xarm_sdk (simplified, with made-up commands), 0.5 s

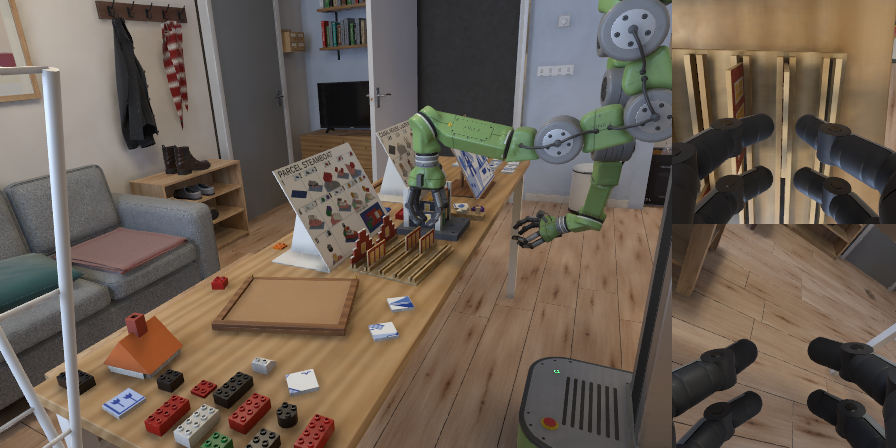R 322 -364 636, 88 -22 -42, 5 -84 55, 29, tips 18 -23 147, 18 22 147, -18 22 147, -18 -22 147. L 494 186 863, 0 0 -100, -99 11 0, 12, tips 19 14 147, 18 -14 147, -18 -14 147, -18 14 146. Base. Camera 130 1302 1278, 47 -81 -34, -87 -48 -7
right.set_servo_cartesian([321.8, -363.5, 635.8, 127.5, -46.5, 46.8])
right.set_gripper_position(198)
right.move_thumb(18.4, -23.0, 146.5)
right.move_index(18.4, 22.4, 146.6)
right.move_middle(-18.4, 22.4, 146.6)
right.move_ring(-18.4, -22.4, 146.6)
left.set_servo_cartesian([493.9, 185.5, 862.7, -180.0, 0.1, -96.1])
left.set_gripper_position(82)
left.move_thumb(18.6, 14.1, 146.8)
left.move_index(18.4, -14.1, 146.9)
left.move_middle(-18.4, -14.4, 146.5)
left.move_ring(-18.4, 14.3, 146.3)
base.move(0.0, 0.0, 0.0)

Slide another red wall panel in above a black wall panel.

right.set_servo_cartesian([321.7, -363.4, 635.9, 127.5, -46.5, 46.9])
right.set_gripper_position(201)
right.move_thumb(18.4, -22.9, 146.6)
right.move_index(18.4, 22.7, 146.7)
right.move_middle(-18.4, 22.7, 146.7)
right.move_ring(-18.4, -22.8, 146.7)
left.set_servo_cartesian([493.9, 187.8, 829.1, -180.0, 0.1, -96.1])
left.set_gripper_position(76)
left.move_thumb(18.6, 12.7, 146.8)
left.move_index(18.4, -12.5, 146.9)
left.move_middle(-18.4, -13.1, 146.6)
left.move_ring(-18.4, 14.1, 146.1)
